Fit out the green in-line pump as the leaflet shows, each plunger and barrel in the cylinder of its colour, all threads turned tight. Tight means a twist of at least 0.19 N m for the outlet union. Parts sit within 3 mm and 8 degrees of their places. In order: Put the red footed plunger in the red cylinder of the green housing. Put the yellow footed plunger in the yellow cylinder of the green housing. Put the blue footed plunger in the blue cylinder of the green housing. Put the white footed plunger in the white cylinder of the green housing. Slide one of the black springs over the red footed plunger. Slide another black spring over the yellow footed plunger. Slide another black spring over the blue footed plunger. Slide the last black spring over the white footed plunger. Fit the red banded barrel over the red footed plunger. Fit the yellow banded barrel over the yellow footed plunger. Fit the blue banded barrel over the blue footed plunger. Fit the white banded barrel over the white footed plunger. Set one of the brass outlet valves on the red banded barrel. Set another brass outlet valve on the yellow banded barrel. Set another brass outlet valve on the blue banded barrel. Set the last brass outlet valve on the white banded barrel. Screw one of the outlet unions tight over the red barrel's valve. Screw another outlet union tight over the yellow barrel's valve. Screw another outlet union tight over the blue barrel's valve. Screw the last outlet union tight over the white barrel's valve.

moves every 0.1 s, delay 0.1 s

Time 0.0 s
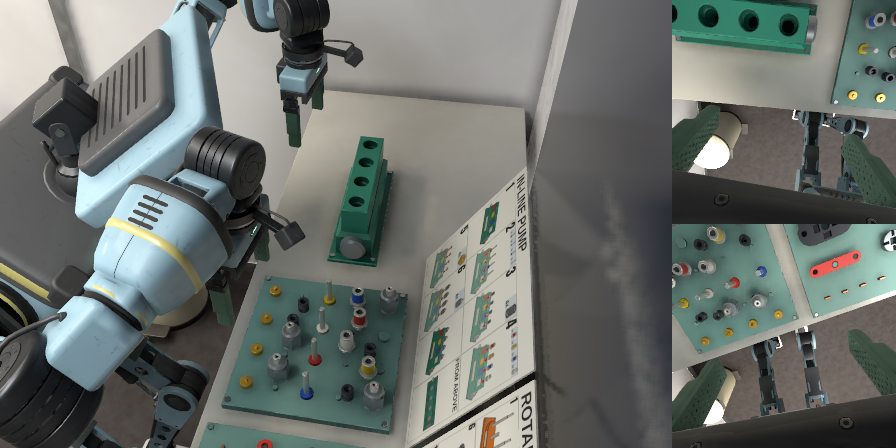C544 R465674402500600500469500405110e423642340 L484678500499600500470500405110e441635563

hold
R500497500e505505500 L500497500
R499490500e513511500 L499490500e494486498
R499482500e517510502 L499482500e491475497
R499476500e515504505 L500475500500500499500e490470496
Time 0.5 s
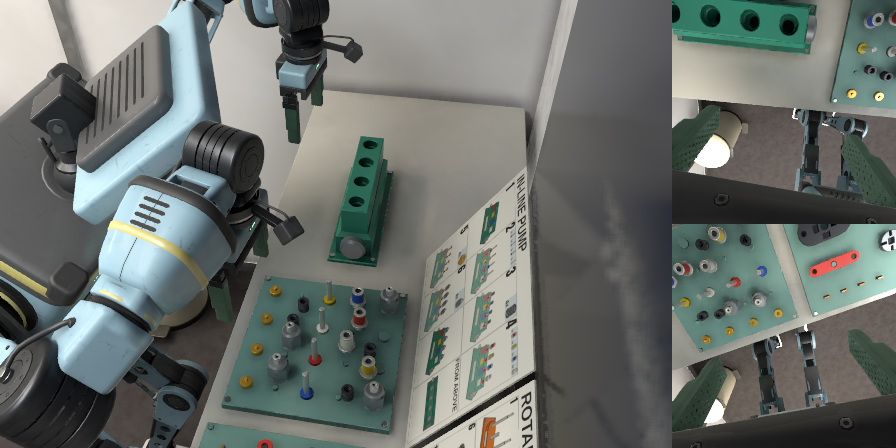C544 R464671402500600500470500405110e426644340 L483675500499600500470500405110e440632563

R500474500e511497506 L500473500e492471496
R500475500e505488505 L499475500e493473497
R500477500499500499500e499481503 L500477500e495474497
R500480500e497480502 L501480500e496476498
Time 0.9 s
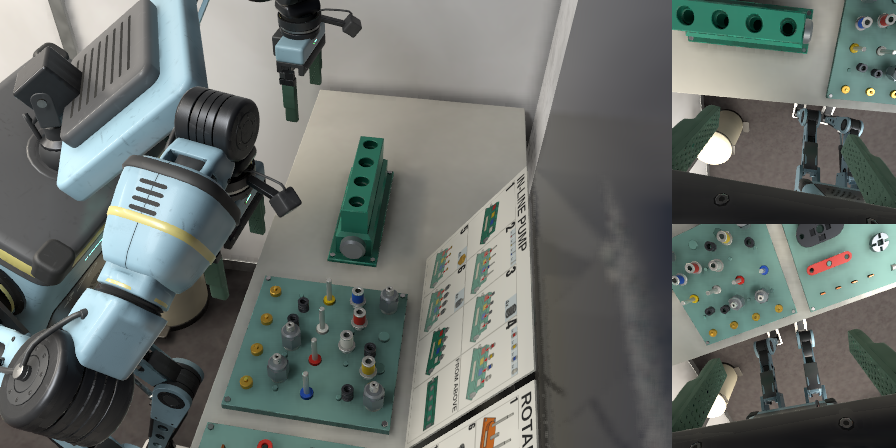C544 R464660402500600500469500405110e430642342 L483664500500600500470500405110e437620561

R500483500500500500500e497481501 L501483500e497477498
R501489500e497485499 L501489500e498478499
R502497499500500501500e499493499 L501496500500500501500e500487499
L501501500
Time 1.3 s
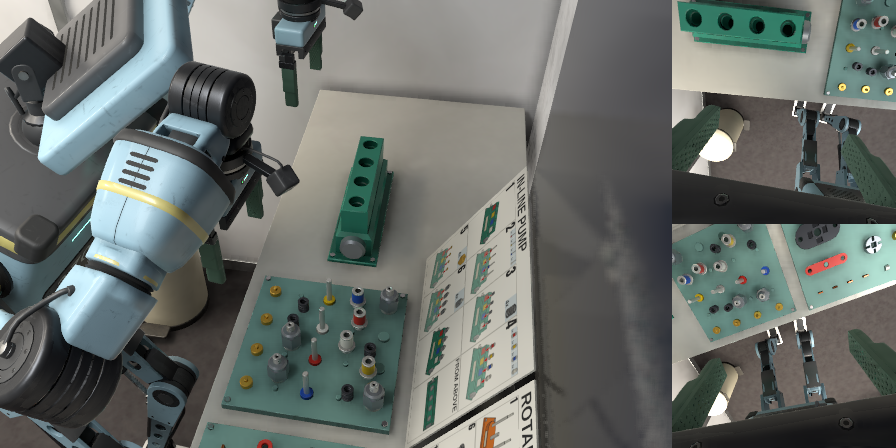C544 R464653402501600499469500405110e429634343 L483657500500600500470500405110e435609560

R501502500
hold
hold
R499499500
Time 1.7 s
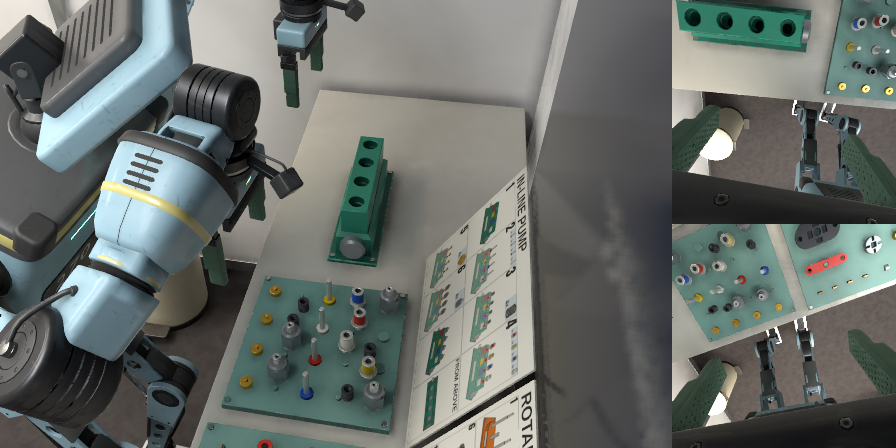C544 R465654402500600499470499405110e429634343 L484658500499600500470500405110e436609560

B499496503
B497489508
B496481512
B495475516
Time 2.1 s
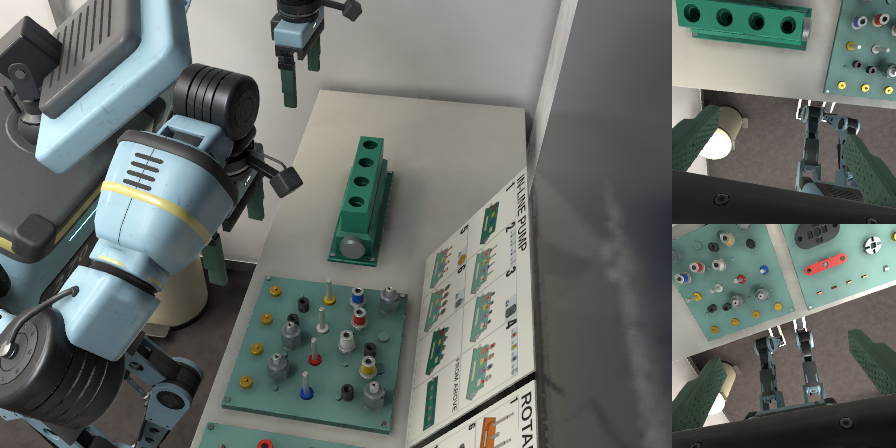C544 R464654401500600499471499404110e429634342 L482658500499600500471499404110e433609559

B494470519
B493468522
B493467522
B493468522
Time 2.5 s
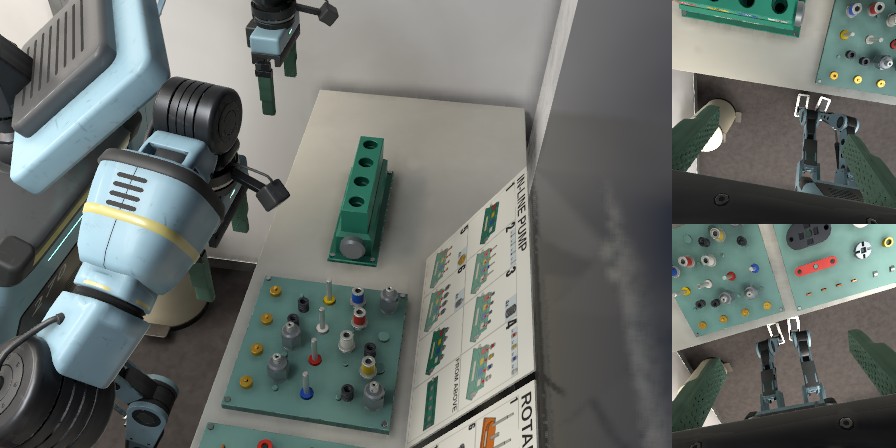C544 R460654395500600499477499403110e429634334 L472658494499600500477500403110e421609551

B494470520
B495475517
B496481513
B497487509
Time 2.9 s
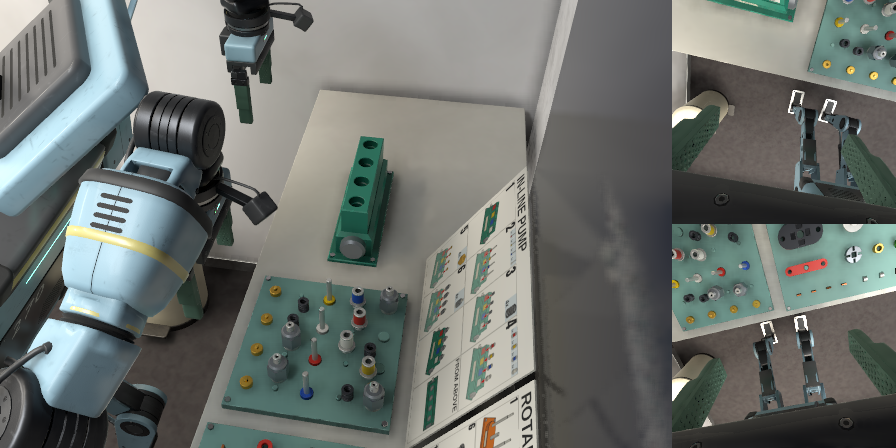C544 R457654388500600499482499402110e430634326 L463657488499600500482500402110e409609543

hold
hold
hold
hold
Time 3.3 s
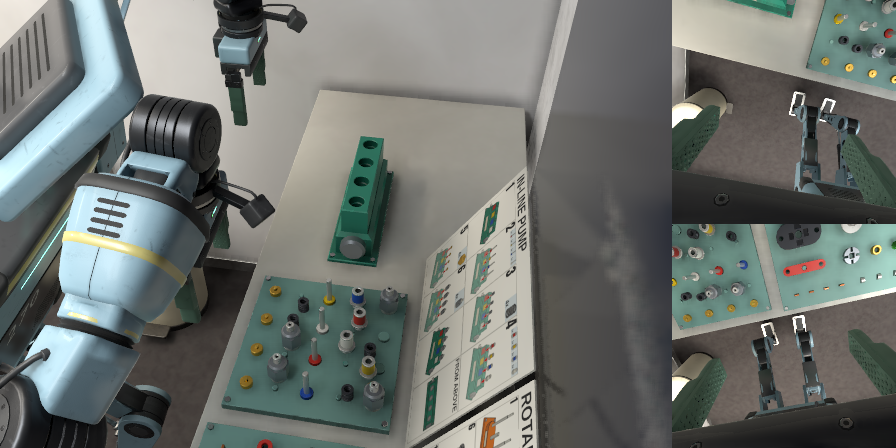C544 R457654388500600499483499401110e430634324 L462658488499600500483500401110e405609540

hold
hold
R498500489e493496490
R496500478e484491479
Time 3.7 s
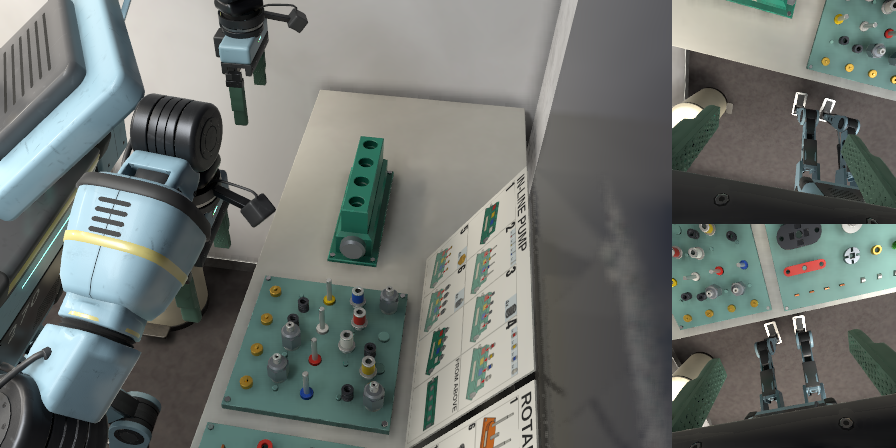C544 R457654388500600499483499401110e430634325 L462658488499600500483500401110e406609540

R493500466e474488469
R492500458e467486465
R491499453e463487464
R491499452e466496466
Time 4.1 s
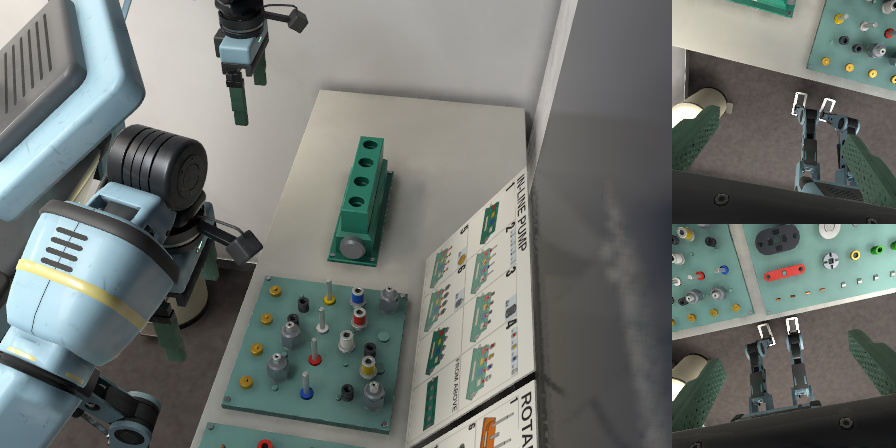C544 R454654372500600499483499401110e420630312 L462658488499600500483500401110e406609540

R491501451e471507469
R491501451e473512471
R491500454e474510475
R492499458e473504480
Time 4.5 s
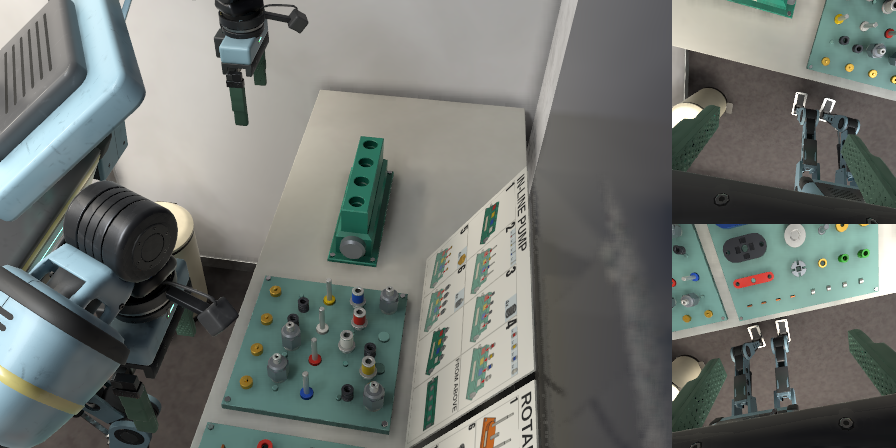C544 R450654351500600500483500401110e406631298 L462658488499600500483500401110e406609540

R494500467e477503485
R495500477
R498500488
R499500496
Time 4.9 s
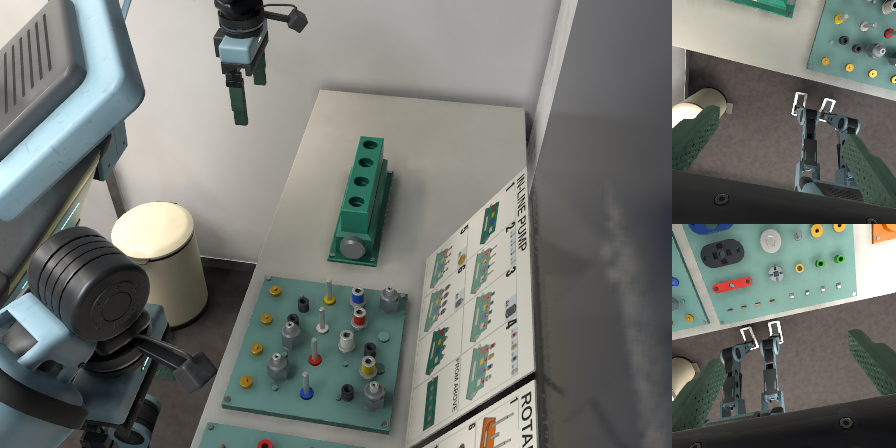C544 R448654338500600500483500401110e397633291 L462658488499600500483500401110e406609540

hold
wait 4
L500500501
L501499502499499499500
L501498504497499498500
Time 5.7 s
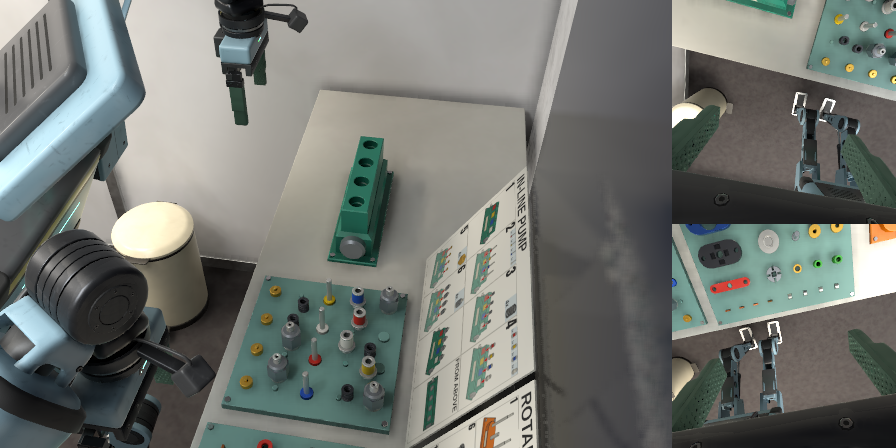C544 R448654338500600499483499401110e397633291 L462658488499600500483500401110e405609540

L502497506496499497500
L502497507496498497500e492505509
L502497508495497496500e490506509
L503496509494497495500e489510512
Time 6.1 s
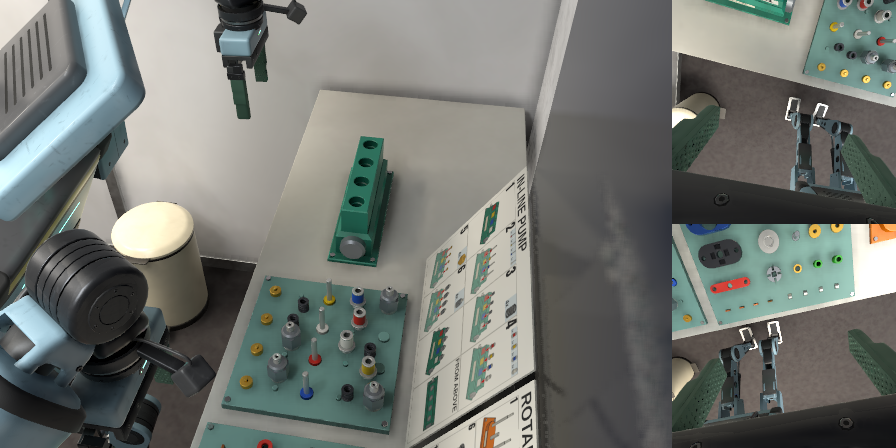C544 R448654338500600499483499401110e397633291 L463657490503600495485495401110e403611544

L504496511493498495500e490514514
L504495512492498495500e489516515
L504496512492497494500e489519516
L505496511491497493500e489521517
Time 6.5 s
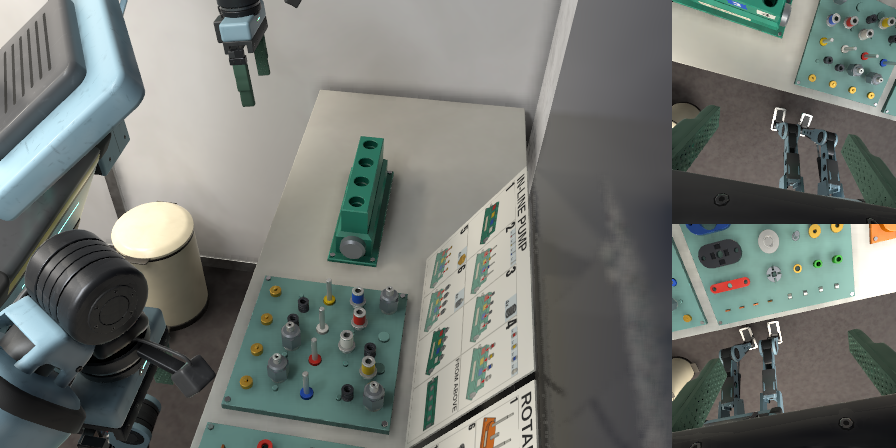C544 R448654338500600499483499401110e397633291 L464655495510598485489486402110e398617550

L505497510490498493500e490524517
L506497510489499492500e491527517
L507497508488499492500e493530516
L508497506488499492500e496531515
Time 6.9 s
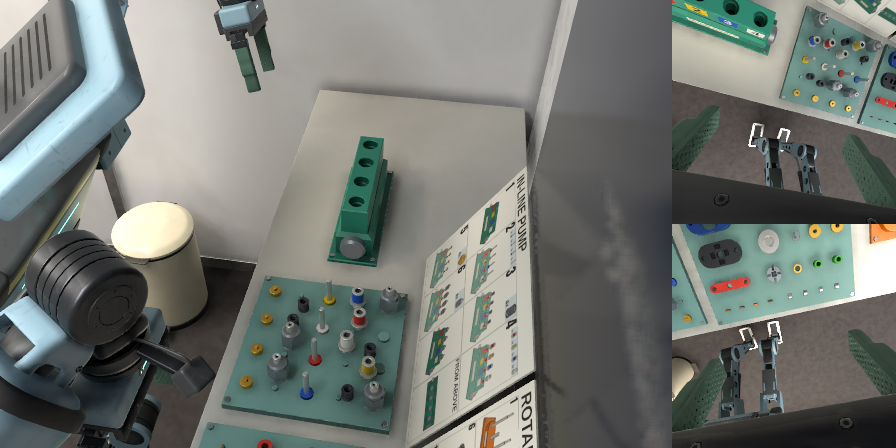C544 R448654338500600499483499401110e397633291 L466653499522593471490473404110e394627557

L509497504487500492500e499534514
L509496500487501491500e502535512
L511497497487502491500e507536509
L511495493487503491500e511537507
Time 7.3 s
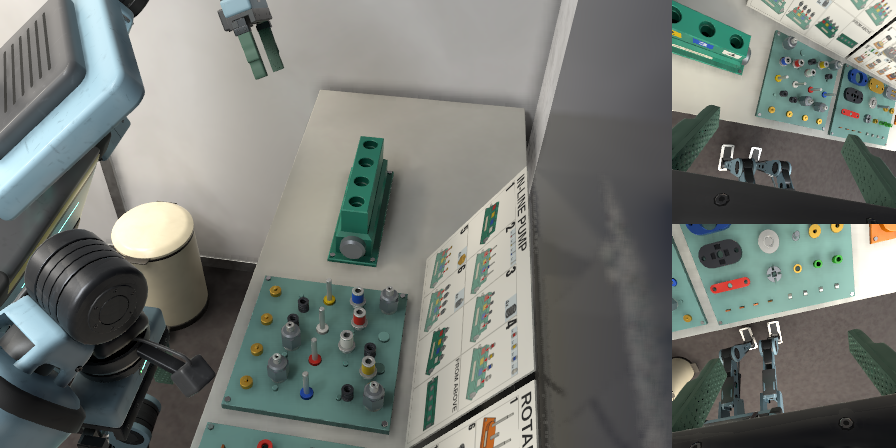C544 R448654338500600499483499401110e396633291 L470652501533582454485456411110e394642563

L512493488486504491500e516537504
L512491483487506490500e520535501
L512492478488507491500e523534497
Re499497500 L512493474488507493500e528530494
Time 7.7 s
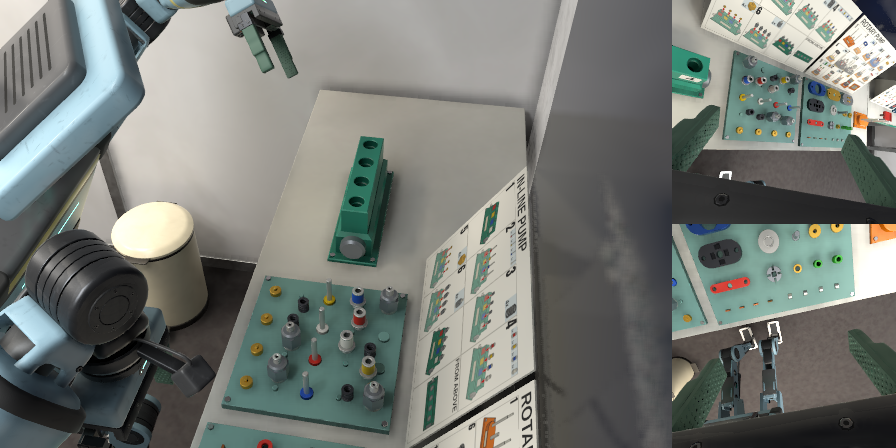C544 R448654338500600499483499401110e397633291 L475649496540566436473442423110e400658565

L513501470490506497500e533527490
L513512468494506503500e533521488
L510522468498505508500e529514488
L508528469500504511500e528509486
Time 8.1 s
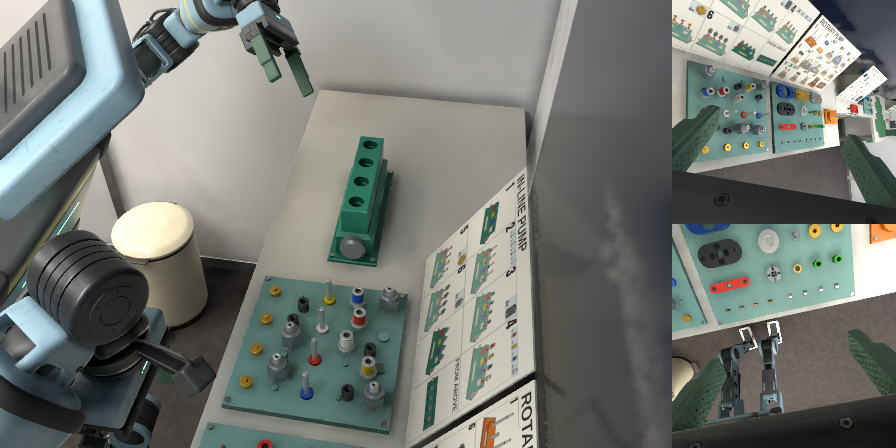C544 R448654338500600499483499401110e396633291 L480650483536555424463434435110e414669561

L506531469502504513500e525507487
L504530468504504512500e526502485
L501530468506504511500e526501484
L499529467507504510500e526500483
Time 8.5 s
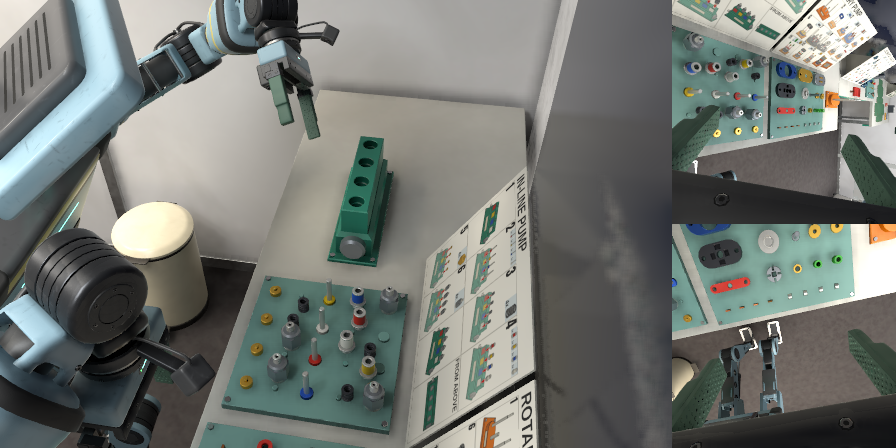C544 R448654338500600499483499401110e396633291 L483662469521562424471430435110e425672555

L498528468508504510500e525496482
L496527470510504509500e524493481
L495526472511503507500e521491483
L494527475511503506500e520490482
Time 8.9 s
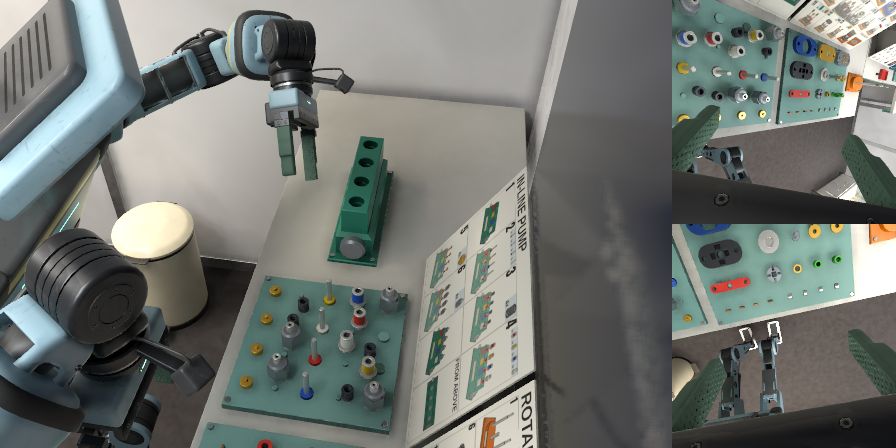C544 R448654338500600499483499401110e396633291 L482675455506573431477434428110e436670547

L493526478512502506500e519489482
L493524481513502505500e518486481
L494523484513502503500e516486482
L495521487513501502500e514483482
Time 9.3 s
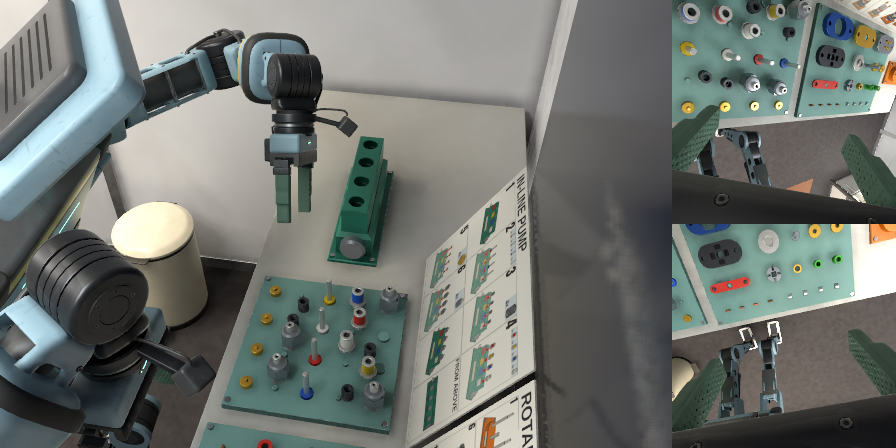C544 R448654338500600499483499401110e396633291 L479686445497584446480446418110e445666539

L495522491513500502500e512483483
L496519494513500501500e511483483
L497519497513500500500e510484483
L498516499512500499500e508485485
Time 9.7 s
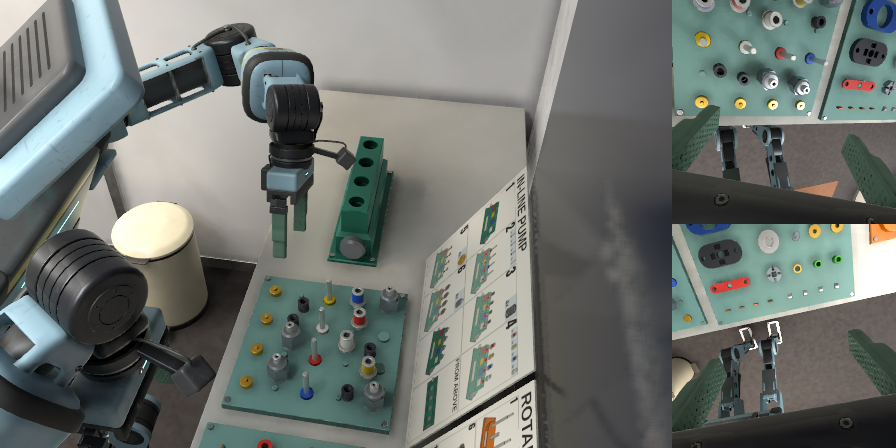C544 R448654338500600499483499401110e396633291 L477695441494593463480463409110e450658532

L499514501512499499500e507485485
L500513503511499499500e506485488
L501511504510499498500e503486490
L501511505509498499500e503488490
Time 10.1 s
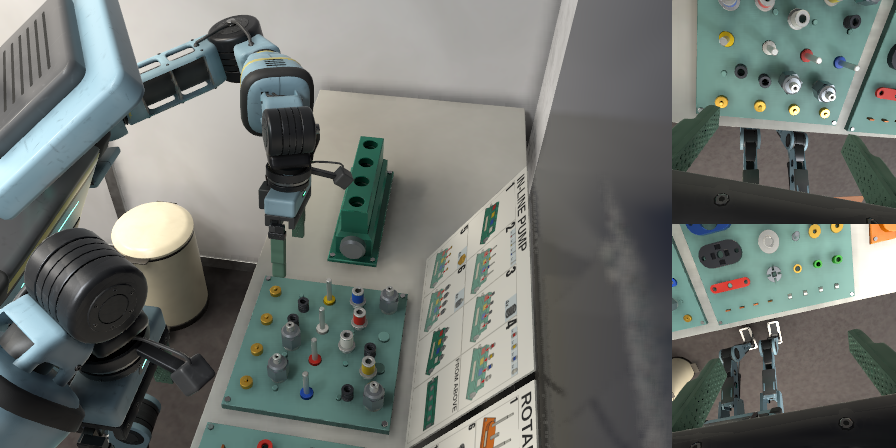C544 R448654338500600499483499401110e396633291 L476702441496598480480480404110e453652525

L502507505508498499500e503488489
L502506505508499498500e502490492
L501506505507499498500e501491494
L501504504505499499500e501494495
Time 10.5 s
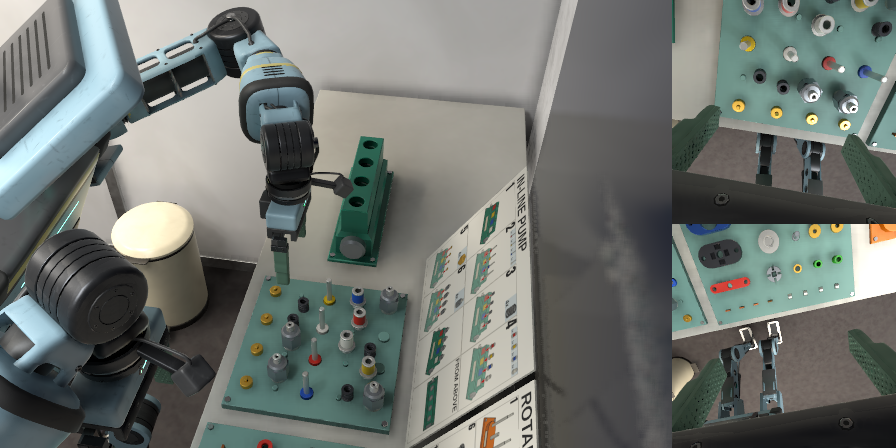C544 R448654338500600499483499401110e396633291 L477705443497600492482491402110e455647521

L502502503504499499500e500493497
L501503503503500499500
hold
hold
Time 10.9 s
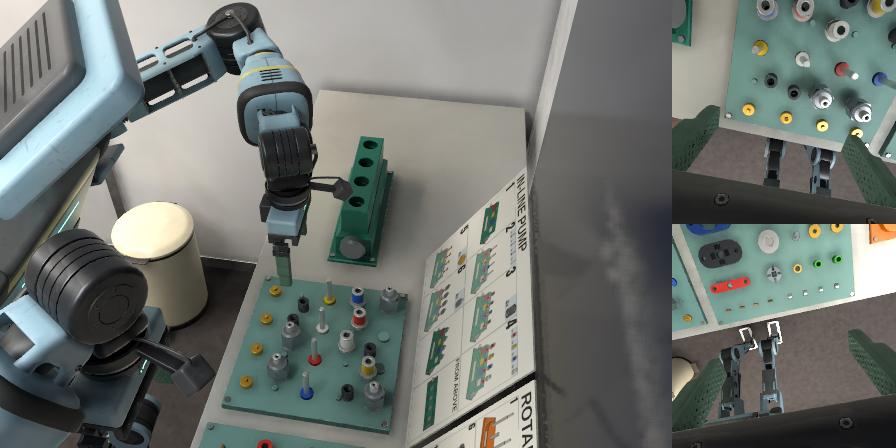C544 R448654338500600499483499401110e396633291 L477707445500600500483500401110e455644519

hold
L504500491
L508500480
L511500470
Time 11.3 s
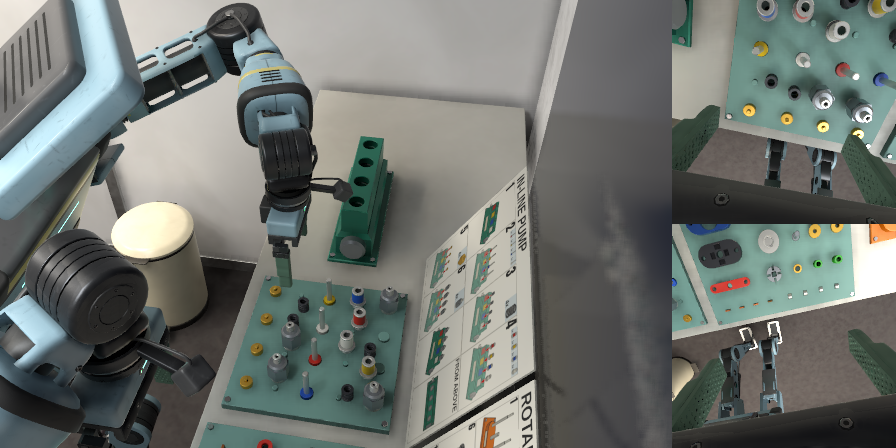C544 R448654338500600499483499401110e396633291 L478707444500600500483500402110e455644518

L513501464
L514505463e512501461
L513509466e509501465
L509513476e507507475
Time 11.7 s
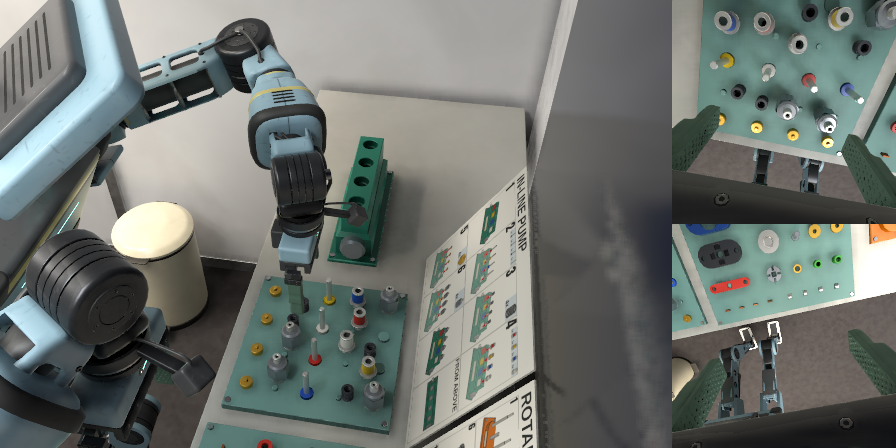C544 R448654338500600499483499401110e396633291 L483708429499600500482500402110e461645504

L505514487e504507487
L503510495e502505494
hold
R500500500
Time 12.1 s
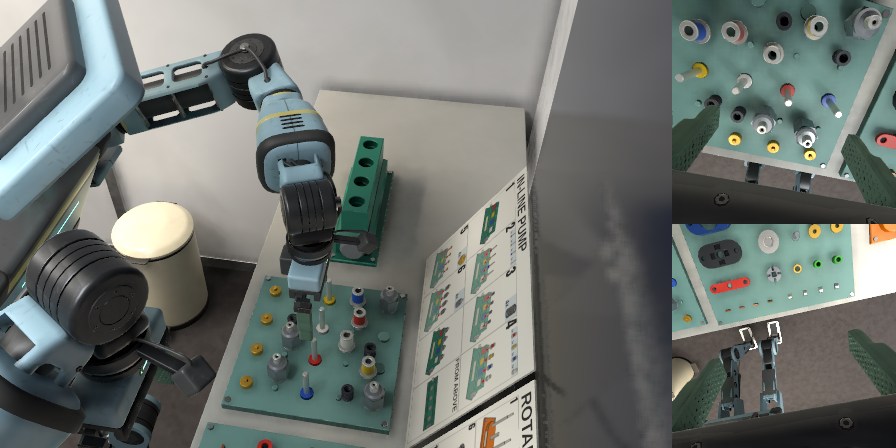C544 R448654338500600499483499401110e396633291 L486713422500600500482500402110e463647496

hold
L499502500500499500460
L499510500500499500460
L500519498500500500460
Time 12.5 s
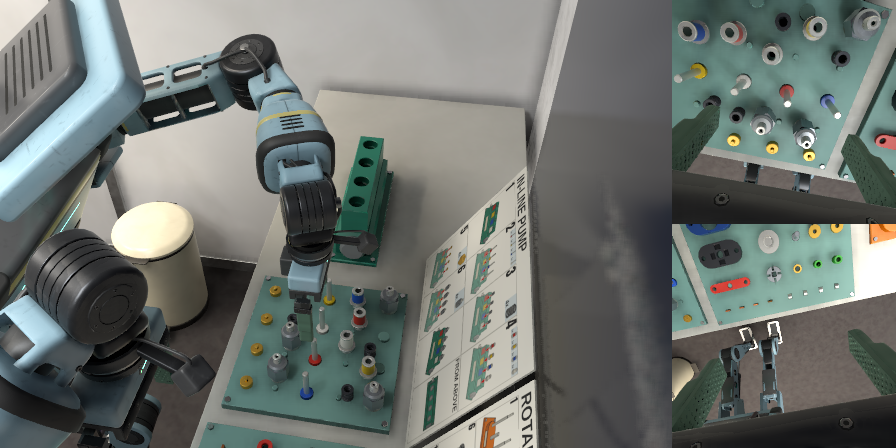C544 R448654338500600499483499401110e397633291 L486714422500600500483500401106e463647496

L500529497500500500460
L499533497500500500460
L499531498500500500461
L500526499
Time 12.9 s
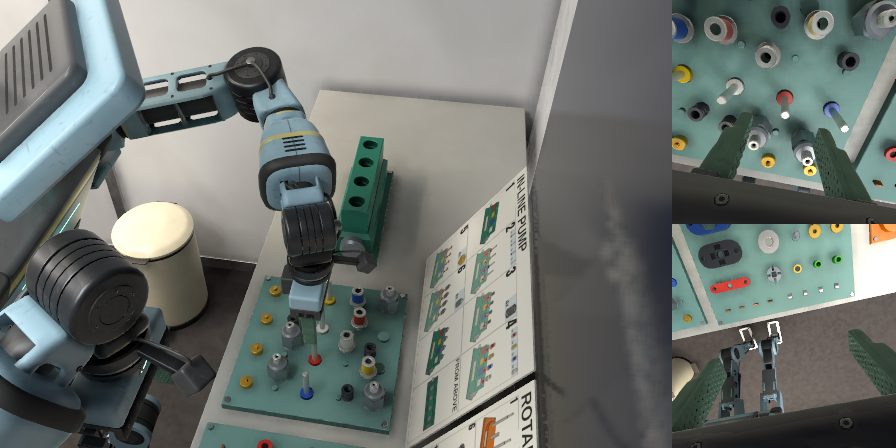C544 R448654338500600499483499401110e397633291 L485725421500600500483500401048e464653495

L500519499e501507497
L500513500
L500506500
hold
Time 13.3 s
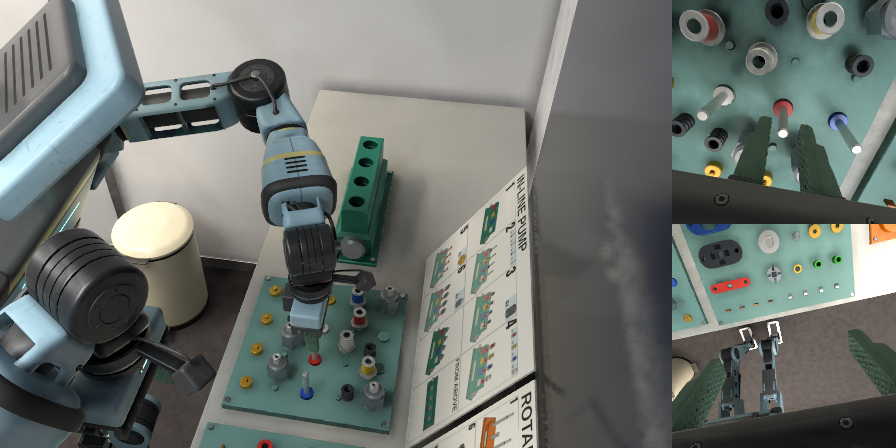C544 R448654338500600499483499401110e396633291 L485733421500600500483500401024e465657493

hold
L500500500500500500476
hold
hold
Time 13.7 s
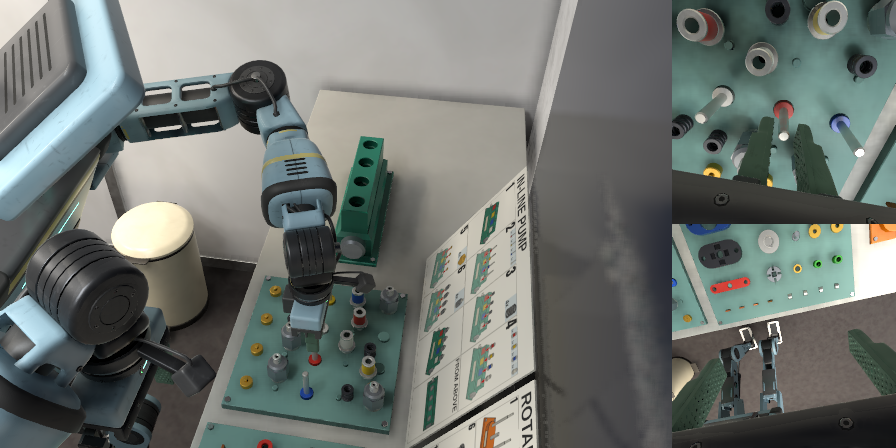C544 R448654338500600499483499401110e396633291 L485734421500600500483500401012e465658493

hold
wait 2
L500492500
L500483500
L500471500
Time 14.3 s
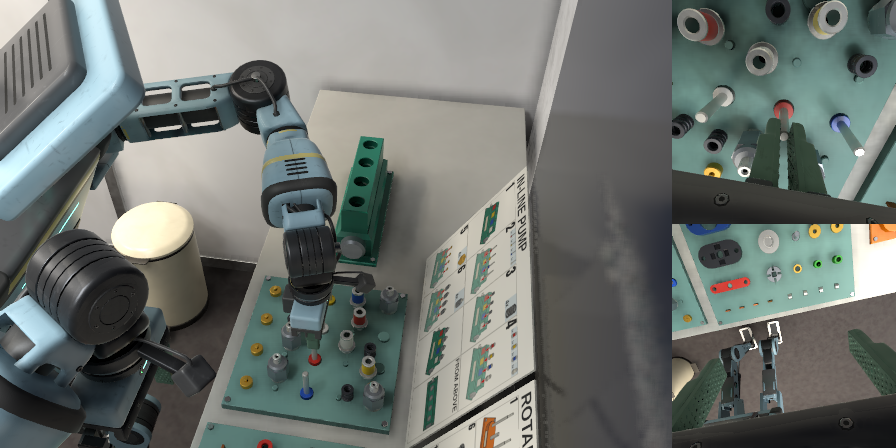C544 R448654338500600499483499401110e396633291 L485733421500600500483500401009e465657493

L500462501
L501457509e495476510
L504460519e493478517
L508470533e491484528
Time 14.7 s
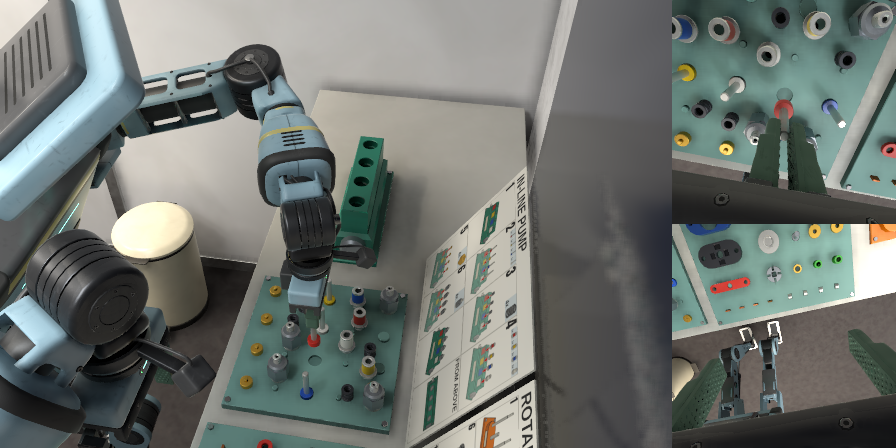C544 R448654338500600499483499401110e396633291 L486718422500600500483500401009e463650496

L510481545
L511488551
L512489551
L512488550
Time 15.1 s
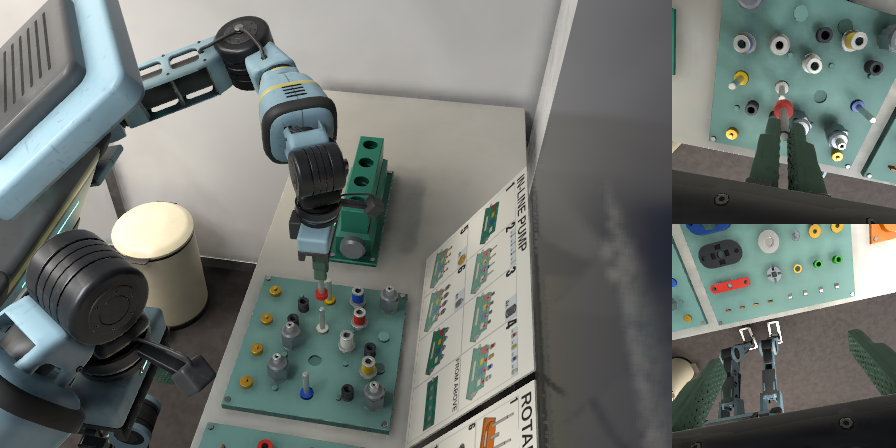C544 R448654338500600499483499401110e396633291 L490708440500600500483500401009e459646511

L512488550e483497533
L512490551
L512491551
L512493551
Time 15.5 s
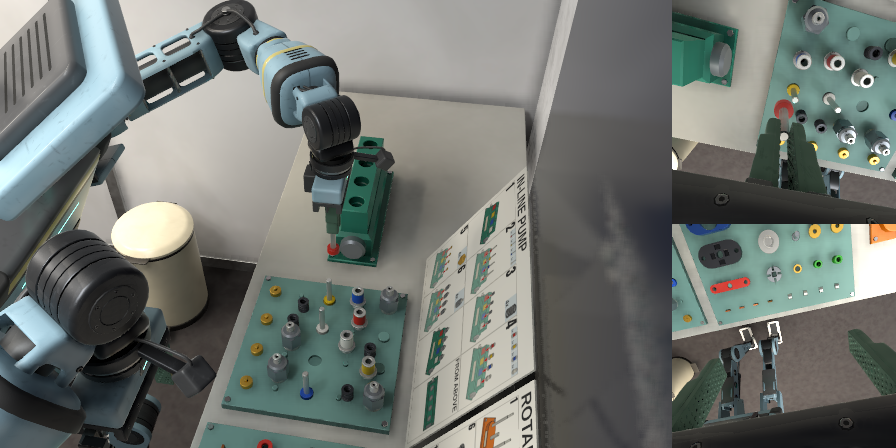C544 R448654338500600499483499401110e396633291 L495703462500600500483500401009e451646526

L512496551
L512498551e483503522
L512499551e482503521
L513499552e484505518
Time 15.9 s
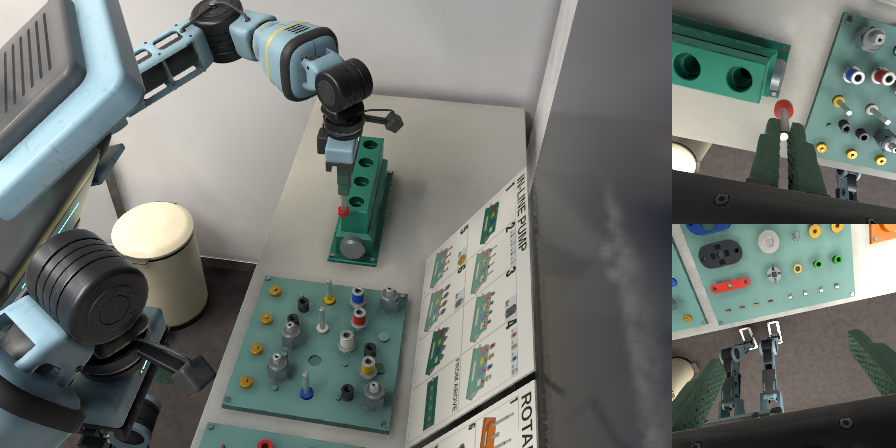C544 R448654338500600499483499401110e396633291 L500701484500600500483500401009e444648537

L513499552e488506514
L512498551e487504513
L512499551e490503510
L512500552500500500500e492505508
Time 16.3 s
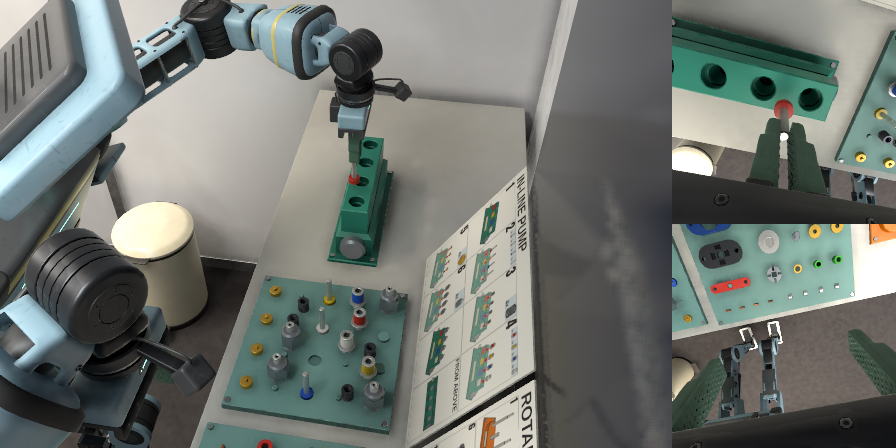C544 R448654338500600499483499401110e396633291 L506701507500600500483500401009e438650544

L513499551e494503505
L512500549
L511499545
L509499537
